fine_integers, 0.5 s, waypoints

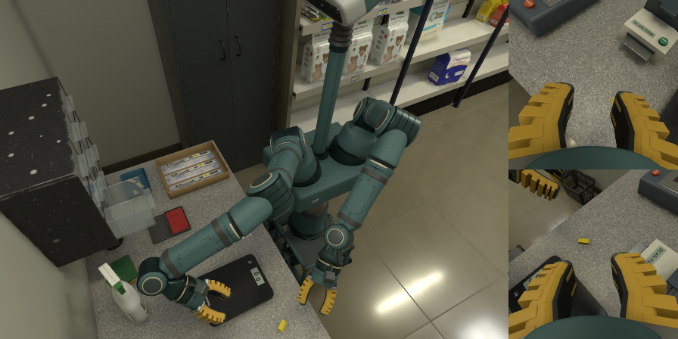R 443 -595 1115, 47 65 -60, 81 -59 -1, 36. L 530 -365 1059, 47 -62 -63, -80 -60 0, 39. Camera 758 -653 1990, -59 29 -75, 44 90 0
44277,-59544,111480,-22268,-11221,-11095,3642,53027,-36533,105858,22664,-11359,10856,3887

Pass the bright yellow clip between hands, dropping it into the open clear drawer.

44155,-59887,111754,-22057,-11478,-11008,3451,50132,-43032,97884,22801,-11194,10888,3698
